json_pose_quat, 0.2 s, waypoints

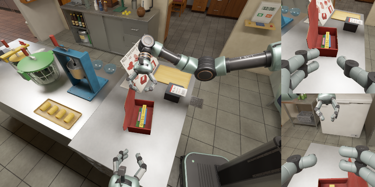R 644 -116 351, -1 88 -47, 100 0 -2, 31, tips 0 -25 130, 12 23 131, -12 23 130. L 643 137 271, -1 -89 -46, -100 0 2, 28, tips 0 23 145, 12 -22 146, -12 -22 147. Base. Camera 585 269 796, 10 -64 -76, -99 -14 -1
{"right": {"position": [0.644, -0.116, 0.351], "rotation": [0.369, -0.612, -0.602, -0.356], "gripper": 0.031, "thumb": [0.000, -0.025, 0.130], "index": [0.012, 0.023, 0.131], "middle": [-0.012, 0.023, 0.130]}, "left": {"position": [0.643, 0.137, 0.271], "rotation": [0.372, 0.608, -0.602, 0.359], "gripper": 0.028, "thumb": [0.000, 0.023, 0.145], "index": [0.012, -0.022, 0.146], "middle": [-0.012, -0.022, 0.147]}, "base": [0.000, 0.000, 0.000]}

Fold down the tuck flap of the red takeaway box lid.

{"right": {"position": [0.647, -0.123, 0.349], "rotation": [0.371, -0.612, -0.601, -0.357]}, "left": {"position": [0.646, 0.130, 0.271], "rotation": [0.371, 0.609, -0.603, 0.357], "middle": [-0.012, -0.023, 0.147]}, "base": [0.018, -0.040, -0.005]}
